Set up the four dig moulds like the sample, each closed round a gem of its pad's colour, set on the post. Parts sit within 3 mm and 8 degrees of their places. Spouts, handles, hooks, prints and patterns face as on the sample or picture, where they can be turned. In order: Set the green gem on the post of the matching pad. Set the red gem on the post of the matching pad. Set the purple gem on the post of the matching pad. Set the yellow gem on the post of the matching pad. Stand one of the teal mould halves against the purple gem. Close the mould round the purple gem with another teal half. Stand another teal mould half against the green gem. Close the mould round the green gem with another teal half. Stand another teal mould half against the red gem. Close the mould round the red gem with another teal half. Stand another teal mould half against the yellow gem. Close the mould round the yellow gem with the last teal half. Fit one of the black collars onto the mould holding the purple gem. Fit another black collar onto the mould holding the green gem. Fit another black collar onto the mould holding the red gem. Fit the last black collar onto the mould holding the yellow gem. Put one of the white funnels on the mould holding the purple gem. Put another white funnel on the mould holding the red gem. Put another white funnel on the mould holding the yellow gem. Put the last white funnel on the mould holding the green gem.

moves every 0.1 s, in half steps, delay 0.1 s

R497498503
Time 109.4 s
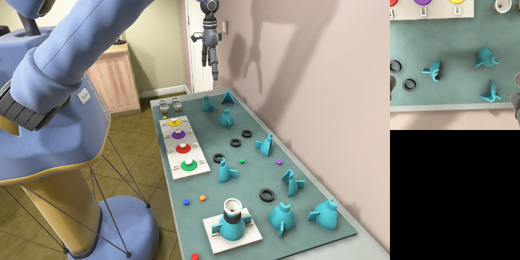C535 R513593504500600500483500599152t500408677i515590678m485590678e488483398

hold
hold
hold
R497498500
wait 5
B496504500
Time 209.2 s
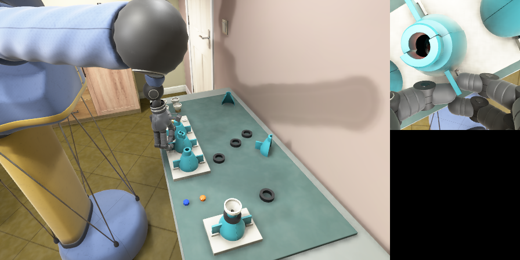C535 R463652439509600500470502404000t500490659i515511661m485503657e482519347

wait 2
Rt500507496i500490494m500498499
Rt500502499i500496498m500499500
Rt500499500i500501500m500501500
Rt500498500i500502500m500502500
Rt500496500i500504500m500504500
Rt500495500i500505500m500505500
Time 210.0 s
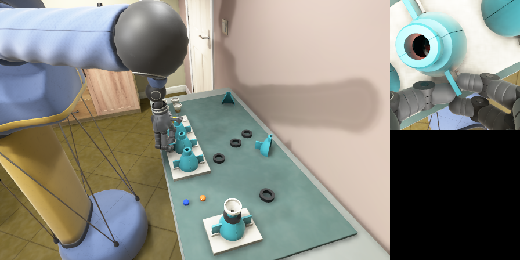C535 R463653438507600499470501404000t500489659i515512661m485504657e482520347

Rm500508502
Ri500501499m500508502
Rm500506502
hold
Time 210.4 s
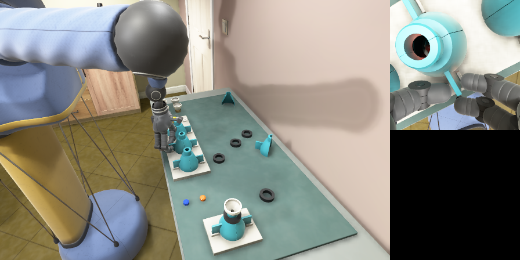C535 R463653439507600499470501404007t500484659i515516661m485511659e482520347

Rm500502501
hold
hold
R499482501t500498500i500502500m500502500
R499462501
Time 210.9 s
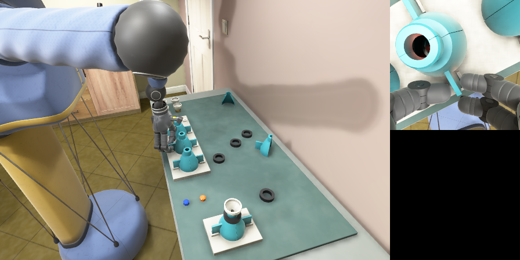C535 R463653438507600499470501404009t500484659i515515660m485515660e482520347

R499436501t500498500m500502500e491452492
R503420503499502501500
R530418504500508500500
R562432505501514501500
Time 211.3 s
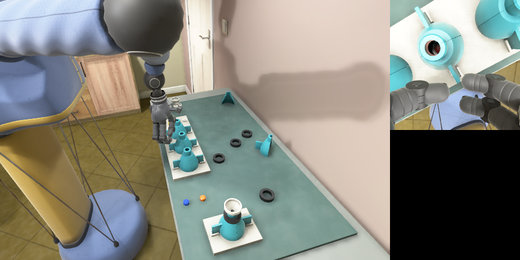C535 R464639439507600499469501405013t500482659i515517660m485517660e481510346

R596458504501520504500e484472479
R617482505501524504500e493488490
R626494508501528501500
R626496508501528501500
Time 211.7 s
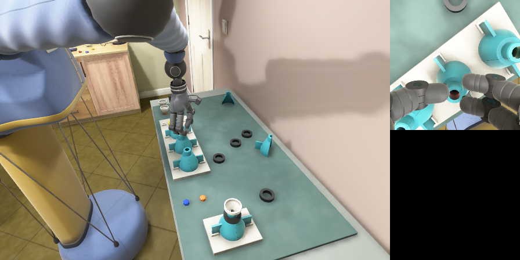C535 R486632439504600499455501411013t500482659i515517660m485517660e478504342

R626496508503528500500e507504515
R626496508501528499500
R626496508501526499500
R625496506500526500500
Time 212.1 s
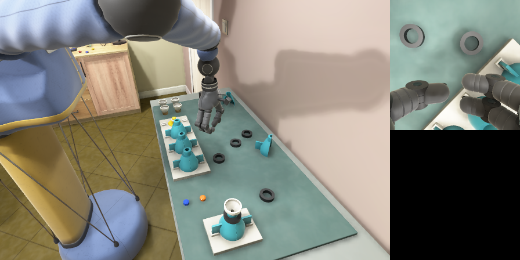C535 R513632440502600499438501422013t500482659i515517660m485517660e480504346

R625498506500528500500e523514548
R625498509500528500500e525514555
R620500508501526499500e525518558
R610506507501524499500e524520559
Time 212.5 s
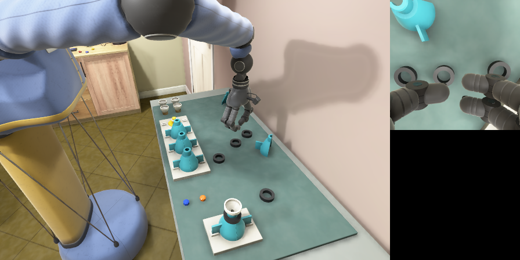C535 R540633441500600500423500436013t500482659i515517660m485517660e485506356

R585522504501518499500
R557538505500512497500
R528538502
R510528501500502497500
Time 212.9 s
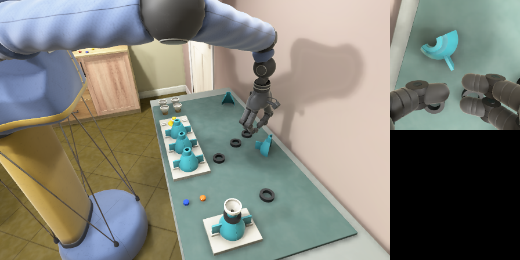C535 R557638442499600500416499446013t500482659i515517660m485517660e489511366

R499516501499502499500
hold
hold
hold
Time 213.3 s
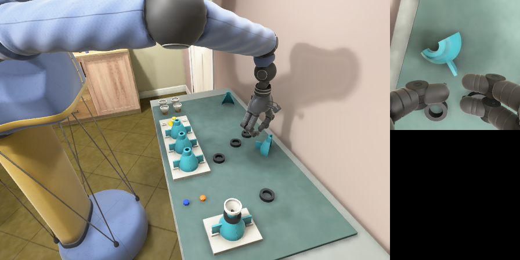C535 R558642442499600500415499447013t500482659i515517660m485517660e490514368

R499510501
R499526501
R497540503
R499546504501500499500
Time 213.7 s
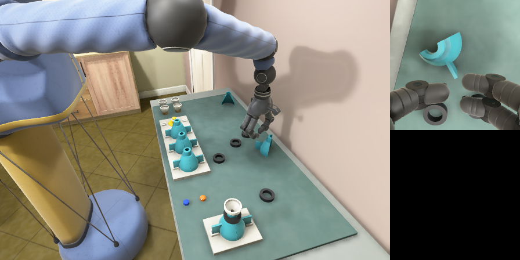C535 R558645442500600500416500447013t500482659i515517660m485517660e490515369

R497548503
R499542501t500505500i500495500m500496500
R497532503t500506500m500495500
R499520501i500495500m500495500
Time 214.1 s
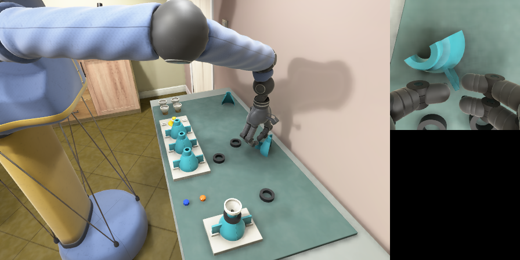C535 R558656442500600500415500447009t500484659i515515660m485515660e490522370

R497508500t500504500i500494500m500495500
Rt500504500i500495500m500495500
Rt500504500i500495500m500495500
Rt500501498i500498498m500499499
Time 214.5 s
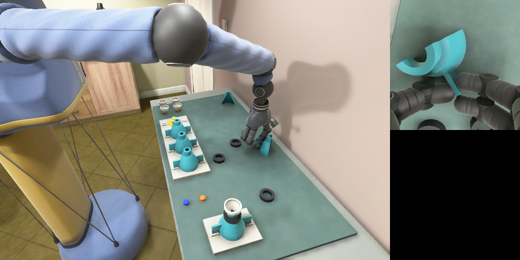C535 R558658442500600500415500447000t500489659i515510661m485509660e491524370

Rt500504496i500495496m500498498
Rt500508493i500492494m500496496
Ri500491495m500495497
R497482503t500509495i500490495m500495498
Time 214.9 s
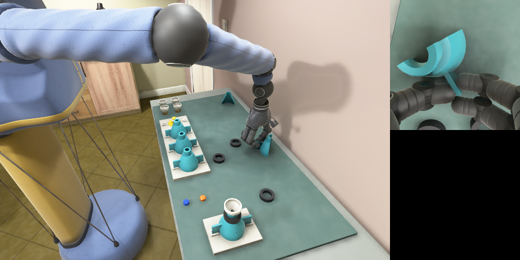C535 R558658442500600500415500447000t500489658i515511660m485506657e491524370

R494462503
R486436506499498499500
R472420512499496499500t500510494i500488494m500498499e496454490
R449420524500492500500e494452489
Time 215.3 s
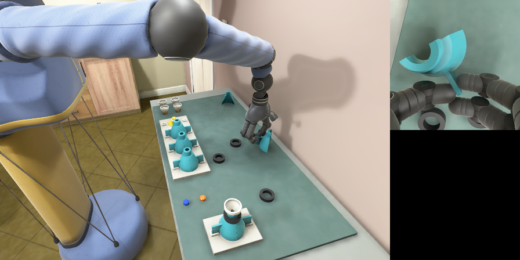C535 R556649443501600500416501446000t500490659i515511661m485503657e490520368

R426432531499486501500e491456483
R406456540499484501500
R393474547499482501500
R385488550499480501500
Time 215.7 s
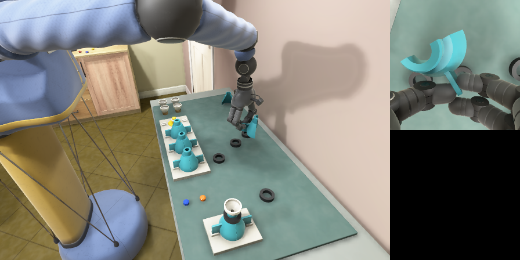C535 R540637450501600500422501438000t500490659i515511661m485503657e488510364

R382494550499478501500
R381498552499480501500e505496515
R381500552499480501500
R381500552499480501500
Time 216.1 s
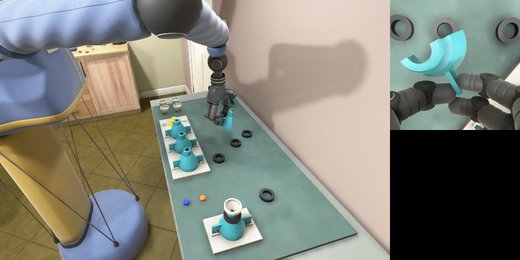C535 R516636460502600499432501427000t500490659i515511661m485503657e488508365

R381500552499480501500
R381498552499480501500e512502542
R381498552499478501500e512496554
R381498552499478501500
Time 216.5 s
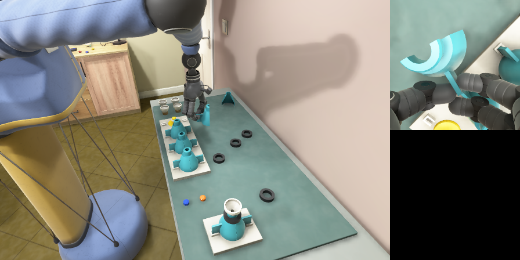C535 R491636471503600499444500417000t500490659i515511661m485503657e490508372

R382500550499480501500
R383498552499480499500
R385502550497480500500e510472599
R390510547499482501500e506468603
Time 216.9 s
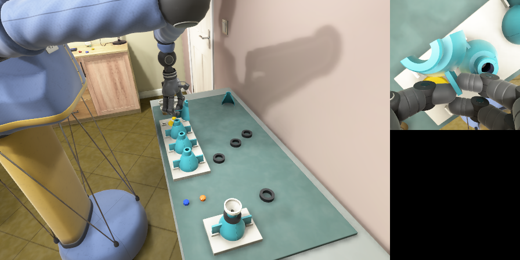C535 R466636481504600498457500410000t500490659i515511661m485503657e493508387

R400518543499482501500e504496593
R421534532499486501500
R447540524500490500500
R471538513
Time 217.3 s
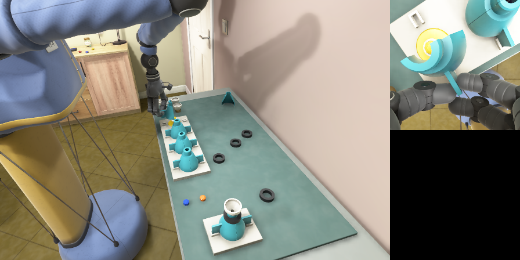C535 R448641489504600497468499405000t500490659i515511661m485503657e494506409

R486528506
R494514503
hold
hold
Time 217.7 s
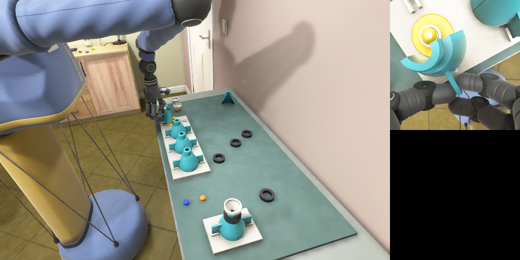C535 R445647490504600498469499405000t500490659i515511661m485503657e495512413

hold
R504502504t500509495i500487493m500497499
R511506505500500497500
R513508507500500494500
R510506507500500494500
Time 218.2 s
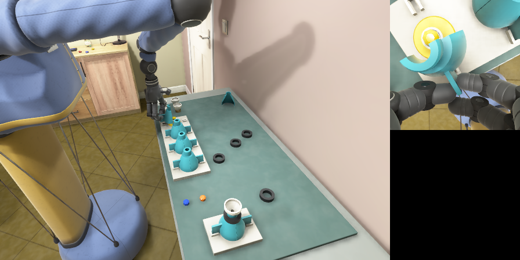C535 R446647491504600498469499405000t500490659i515511661m485503657e495513413

R507506504500500494500
R506508503
R501510501
R499512501
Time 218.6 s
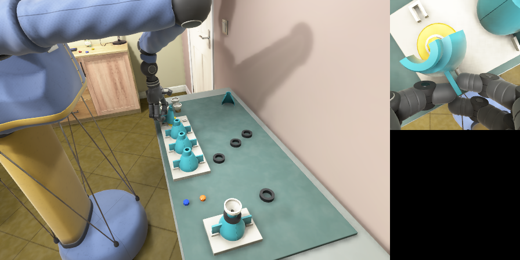C535 R449649492508600498469500405000t500490659i515511661m485503657e495513415

R497514500500500503500
R496514501499500507500
R496508501
hold
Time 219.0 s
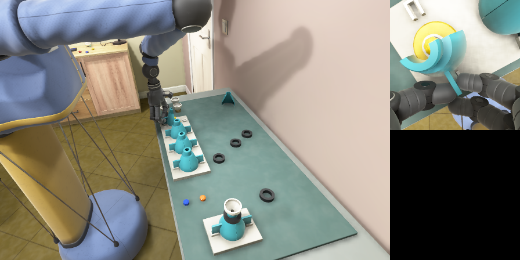C535 R449653492505600498469499405000t500490659i515511661m485503657e495517414

hold
Rt500505497i500493496m500499499
Rt500500499i500499500m500499500
Rt500498500i500502500m500502500
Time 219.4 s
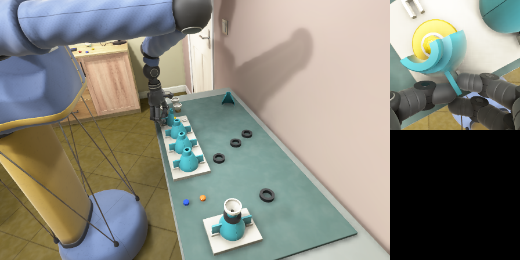C535 R448653492504600497469499405000t500490659i515511661m485503657e495517414

Rt500497500i500503500m500503500
Rt500496500i500505500m500504500
Rt500495500i500505500m500508501
Ri500502499m500508502
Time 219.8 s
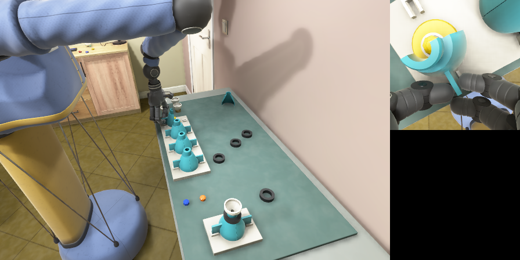C535 R448653492504600497469499405002t500486659i515514661m485506657e495517414

Rm500507502
Ri500499499
hold
hold
Rm500501501
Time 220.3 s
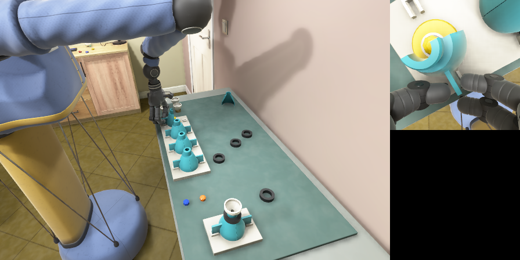C535 R448653492504600497469499405009t500483659i515515660m485514660e495517414

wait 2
R497482500t500498500i500502500m500503500
R497464500e498466493
R499438501m500502500e496448490
R500422506499502501500e494442486
